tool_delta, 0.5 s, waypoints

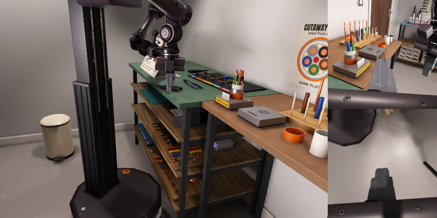R 26 237 871, -1 100 0, 100 0 -8, 0. L 44 136 1087, 66 7 -74, -75 -1 -67, 0. Base. Camera 1187, 1 35 94, 100 -2 0

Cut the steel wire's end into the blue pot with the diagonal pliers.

R500500500 L503513503492508500500 B500500500
